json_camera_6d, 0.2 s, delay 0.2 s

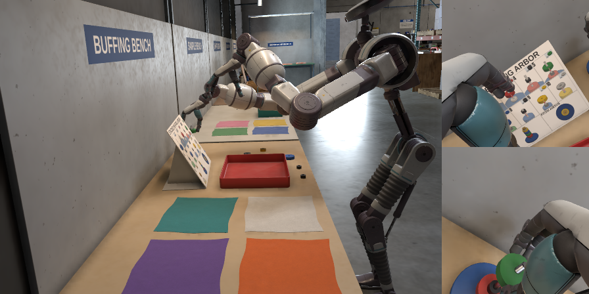R -167 -103 2227, 0 97 24, -100 -2 9, 47, tips 21 23 153, 30 91 154, 5 91 154. L 22 -248 1856, 5 97 24, 99 -3 -10, 119, tips 22 14 152, 30 -130 154, 6 -130 154. Base. Camera 586, -5 -97 -24
{"right": {"position": [-0.167, -0.103, 2.227], "rotation": [-0.095, 0.238, -0.967, -0.996, -0.022, 0.092], "gripper": 0.047, "thumb": [0.021, 0.023, 0.153], "index": [0.030, 0.091, 0.154], "middle": [0.005, 0.091, 0.154]}, "left": {"position": [0.022, -0.248, 1.856], "rotation": [0.092, -0.244, 0.965, 0.994, -0.030, -0.102], "gripper": 0.119, "thumb": [0.022, 0.014, 0.152], "index": [0.030, -0.130, 0.154], "middle": [0.006, -0.130, 0.154]}, "base": [0.000, 0.000, 0.000]}

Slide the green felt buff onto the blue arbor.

{"right": {"position": [-0.166, -0.092, 2.229], "rotation": [-0.095, 0.238, -0.967, -0.996, -0.023, 0.092], "gripper": 0.032, "thumb": [0.023, 0.037, 0.151], "index": [0.029, 0.081, 0.153], "middle": [0.006, 0.087, 0.153]}, "left": {"position": [0.022, -0.248, 1.856], "rotation": [0.092, -0.244, 0.965, 0.994, -0.030, -0.102], "gripper": 0.119, "thumb": [0.022, 0.014, 0.152], "index": [0.030, -0.130, 0.154], "middle": [0.006, -0.130, 0.154]}, "base": [0.000, 0.000, 0.000]}
